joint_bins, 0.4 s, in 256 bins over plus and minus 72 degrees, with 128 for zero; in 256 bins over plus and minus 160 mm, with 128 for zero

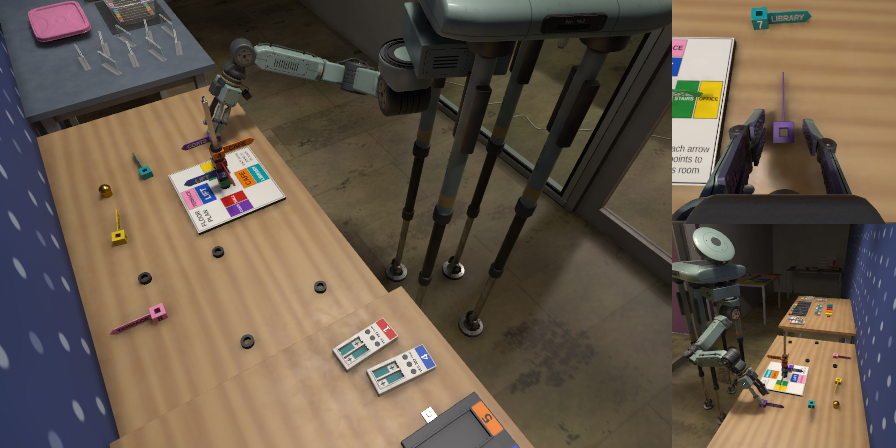R joints 83 63 -72 101 76 -78 -17, 764 -238 60, 51 26 -82, 45 -89 0, 48. Torso joints 603. Base. Camera 485 966 944, -6 -65 -76, -100 9 0

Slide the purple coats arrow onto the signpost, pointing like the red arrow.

129 126 127 128 127 129 125 102 128 128 128 128
